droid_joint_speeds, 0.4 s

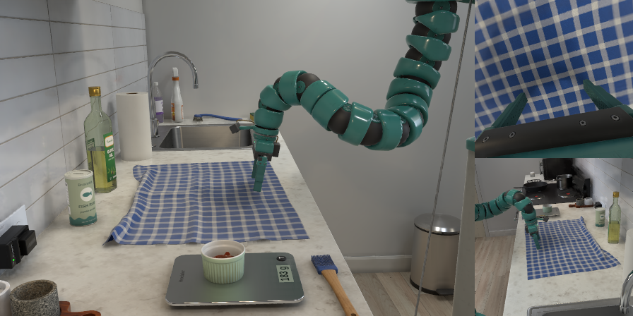R joints 53 7 -31 32 -71 -38 -43, 417 -516 940, 13 -13 -98, -71 -70 0, 110. Torso joints 782. Camera 1352 334 1327, -69 -68 -25, -70 72 -2

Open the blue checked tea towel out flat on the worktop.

[-0.07, -0.04, -0.01, 0.04, -0.02, 0.01, -0.03, 0.00, -0.001]
